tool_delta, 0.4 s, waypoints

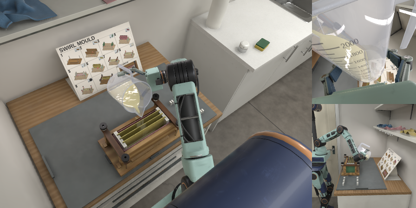R -92 843 679, -95 19 -23, -27 -90 35, 128. Base. Camera 1052, 6 82 57, 100 -8 0

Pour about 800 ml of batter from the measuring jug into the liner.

R505507497498500496492 B500501500
